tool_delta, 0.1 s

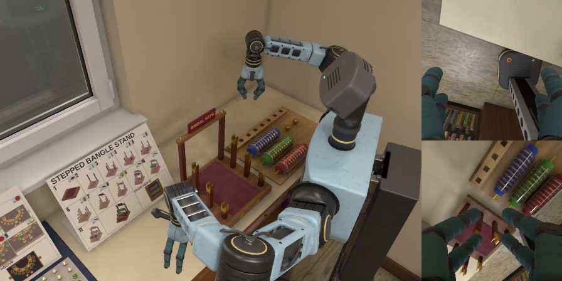R 156 840 1222, -1 100 0, 99 1 -10, 24, tips 19 -20 131, 19 20 131, -19 20 131, -19 -20 131. L -75 918 580, 0 100 0, 43 0 90, 112, tips 19 66 131, 19 -66 131, -19 -66 131, -19 66 131. Base. Camera 1174, 0 66 75, 100 0 0

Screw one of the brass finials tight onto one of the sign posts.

R530533533499500476501t500500500i500500500m500500500r500499500 L500500500500500500500 B500500500
